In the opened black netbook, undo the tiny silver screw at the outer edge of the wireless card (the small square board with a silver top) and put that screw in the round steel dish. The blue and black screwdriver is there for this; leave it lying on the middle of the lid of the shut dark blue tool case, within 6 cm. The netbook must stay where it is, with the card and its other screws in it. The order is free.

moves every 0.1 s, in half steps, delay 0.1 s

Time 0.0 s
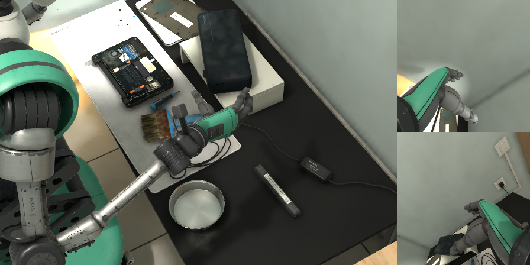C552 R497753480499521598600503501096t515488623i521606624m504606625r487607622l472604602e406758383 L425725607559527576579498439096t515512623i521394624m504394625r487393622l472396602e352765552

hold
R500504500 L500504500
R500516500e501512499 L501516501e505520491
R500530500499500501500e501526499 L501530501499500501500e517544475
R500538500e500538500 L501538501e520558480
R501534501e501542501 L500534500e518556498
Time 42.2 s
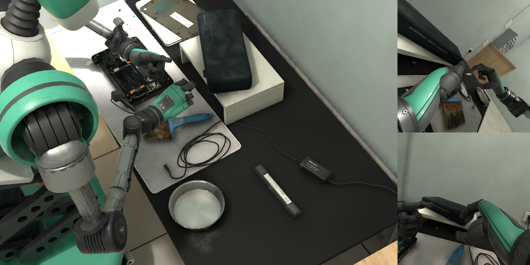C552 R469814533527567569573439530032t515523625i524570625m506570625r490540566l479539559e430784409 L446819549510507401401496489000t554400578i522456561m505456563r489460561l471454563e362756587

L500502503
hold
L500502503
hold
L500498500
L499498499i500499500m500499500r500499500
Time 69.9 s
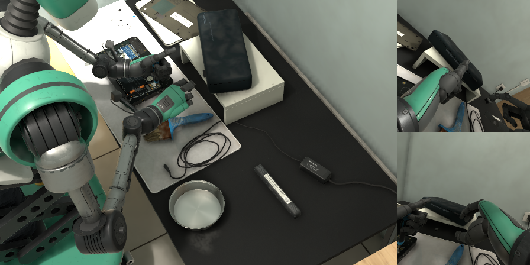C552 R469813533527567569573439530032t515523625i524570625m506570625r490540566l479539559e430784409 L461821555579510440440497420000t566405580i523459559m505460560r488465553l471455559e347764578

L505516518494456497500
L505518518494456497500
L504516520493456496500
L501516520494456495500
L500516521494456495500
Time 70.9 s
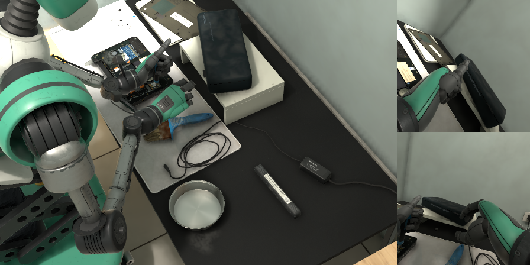C552 R469813533527567569573439530032t515523625i524570625m506570625r490540566l479539559e430784409 L465821565599511492492497400000t566405580i523459559m505460560r488465553l471455559e345778558

hold
L492510491495512493500
L492506482495530493500
L492504479495538493500
L490504478497538495500
L489504477497540495500
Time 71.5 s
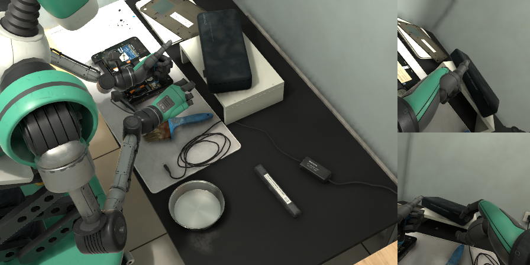C552 R469813533527567569573439530032t515523625i524570625m506570625r490540566l479539559e430784409 L464821561595510471471495404000t566405580i523459559m505459560r488465553l471455559e343772567

L487504478498540496500
L486504480497540497500
L485502478497542497500
L483504480499542499500
L483504482497542500500l500500499
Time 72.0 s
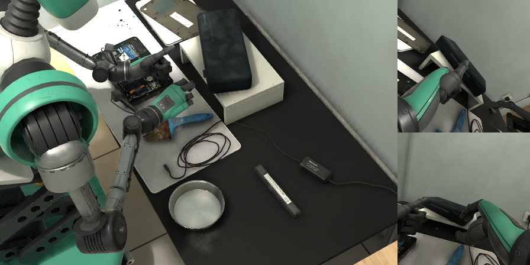C552 R469813533527567569573439530032t515523625i524570625m506570625r490540566l479539559e430784409 L460820555579508439439496421000t566405580i523459559m505459560r488464553l471455559e347763578

L482504484497542500500
L481504485497542500500
L479504487497542500500
L480504490497542500500
L478504491497542500500
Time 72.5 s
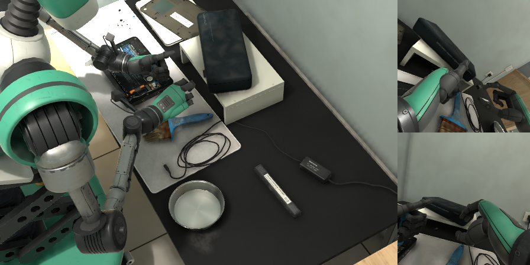C552 R469813533527567569573439530032t515523625i524570625m506570625r490540566l479539559e430784409 L455820550551508414414496449000t566405580i523459559m505459560r488464553l471455559e355756586

L477506490500542500500
L475506491500542500500
L477504496497542500500
L476504497497542500500
L477504498499540501500
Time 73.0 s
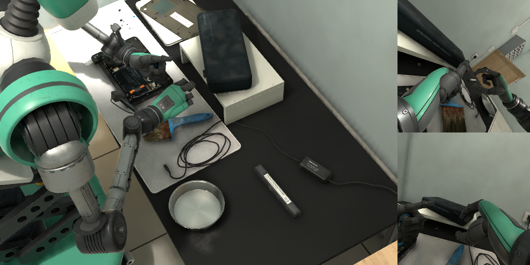C552 R469813533527567569573439530032t515523625i524570625m506570625r490540566l479539559e430784409 L448820548516508402401497483000t566405580i523458559m505459560r488464553l471455559e364755588

L484504499499528501500
hold
hold
hold
hold
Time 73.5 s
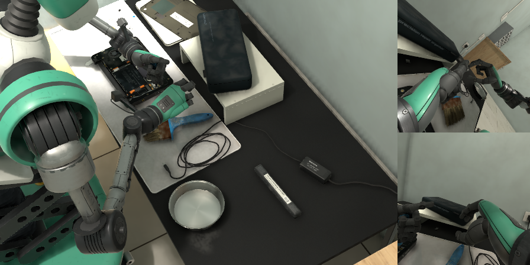C552 R469813533527567569573439530032t515523625i524570625m506570625r490540566l479539559e430784409 L445820548501508400400496499000t566405580i523458559m505459560r488464553l471455559e368755587

L500508500
L501510499499498501500
L507512498499484501500
L513512504496470502500
L517512505496462502500
L519514506496458502500
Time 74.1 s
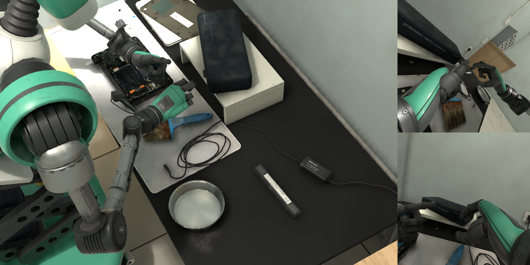C552 R469813533527567569573439530032t515523625i524570625m506570625r490540566l479539559e430784409 L448821548515509401401497485000t566405580i523458559m505459560r488465553l471455559e363755587

L516512509494458500500
L516514509494458500500
L518514510494458500500
L515514511494458500500
L514514515493456499500
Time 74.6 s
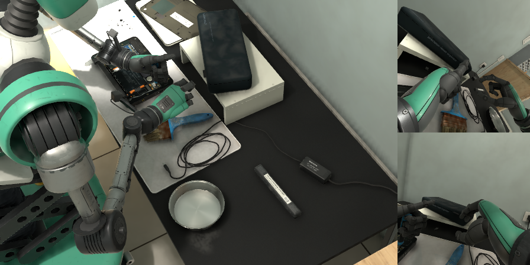C552 R469813533527567569573439530032t515523625i524570625m506570625r490540566l479539559e430784409 L455821550549510413413497451000t566405580i523458559m505459560r488465553l471455559e353758584

L514514515493456499500
L512516516493456499500
L511516518493456499500
L509516516493458499500
L507516517494458497500r500497497
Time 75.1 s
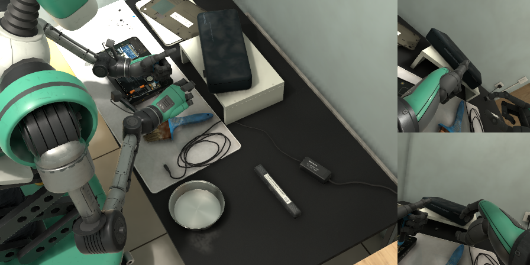C552 R469813533527567569573439530032t515523625i524570625m506570625r490540566l479539559e430784409 L461821555577510437437497422000t566405580i523458559m505459560r488465553l471455559e345766575

L507516519494456497500
L505516518494456497500
L501516520494456495500
L500516521494456495500
L501518520496456496500
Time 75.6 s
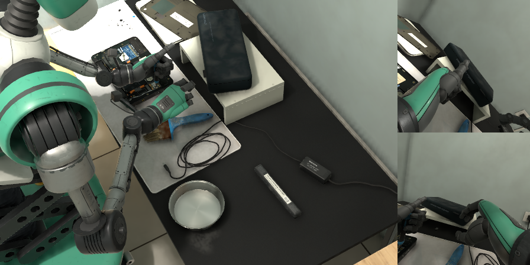C552 R469813533527567569573439530032t515523625i524570625m506570625r490540566l479539559e430784409 L464821561595510469470497405000t566405580i523458559m505459560r488465553l471455559e340777557

L500518518496458496500
L494516513495470493500
L493516505495486493500
hold
hold
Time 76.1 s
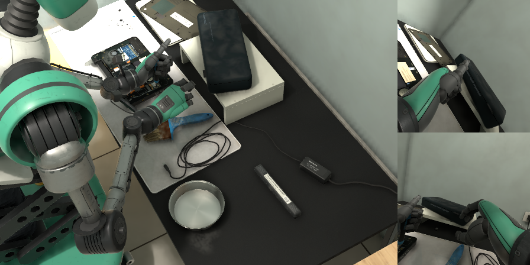C552 R469813533527567569573439530032t515523625i524570625m506570625r490540566l479539559e430784409 L465821566599511492492497400000t567405580i523458559m505459560r488465553l471455559e342781548

L494516497495500493500
L494510492495512493500
L493508481497528495500
L490504475498538493500
L490504478497540495500
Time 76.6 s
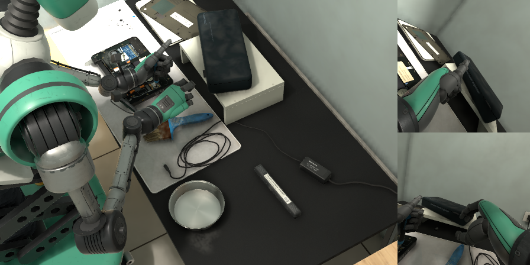C552 R469814533527567569573439530032t515523625i524570625m506570625r490540566l479539559e430784409 L465821563597511478479496402000t566405580i523458559m505459560r488464553l471455559e340777556

L489502479497540495500
L489502479496540496500
L486504480497540497500
L485504478499542499500
L483504480499542499500
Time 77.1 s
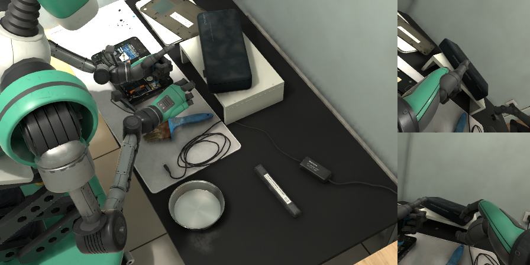C552 R469813533527567569573439530032t515523625i524570625m506570625r490540566l479539559e430784409 L462820556583509445445496416000t566405580i523458559m505459560r488464553l471455559e343767573

L483504482497542500500
L482504484497542500500
L482504484497542500500
L479504487497542500500
L478504488497542500500
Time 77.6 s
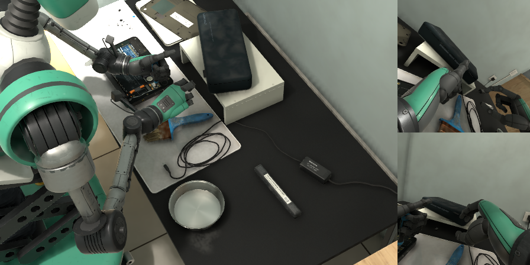C552 R469813533527567569573439530032t515523625i524570625m506570625r490540566l479539559e430784409 L457820551557508419419496442000t566405580i523458559m505459560r488464553l471455559e352759583

L480504490497542500500l500500499
L477504490499542499500
L475504491499542499500
L477504496497542500500
L477504496499542501500
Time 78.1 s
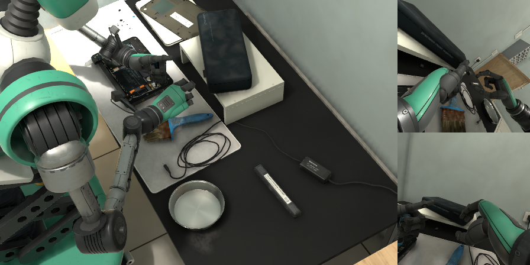C552 R469813533527567569573439530032t515523625i524570625m506570625r490540566l479539559e430784409 L450820548524508403403497476000t566405580i523458559m505459560r488464553l471455558e361756587

L479504497499540501500
L484504499499528501500
hold
hold
hold
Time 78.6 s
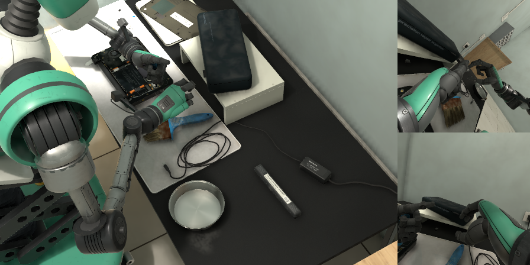C552 R469813533527567569573439530032t515523625i524570625m506570625r490540566l479539559e430784409 L445820548501508400400496499000t566405580i523458559m505459560r488464553l471455558e367756587

hold
L500508500
L499512499
L504512501497486500500
L513512501497470500500
L517514505496460502500
